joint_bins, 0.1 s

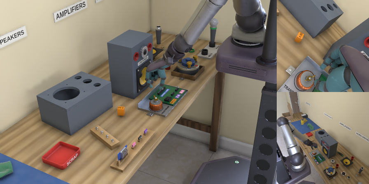R joints -87 48 -43 129 -7 -13 60, 364 256 915, 0 0 -100, 99 16 0, 14, tips 15 26 125, 15 68 125, 7 43 74, -10 40 66, -21 39 60. Torso joints 770. Base. Camera -275 1444 1691, 45 -73 -51, -86 -50 -3

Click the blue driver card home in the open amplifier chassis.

127 128 128 127 128 129 128 38 128 128 128 128 128 128 128 128 128 128 128 128 128 128 128 128 126 132 128
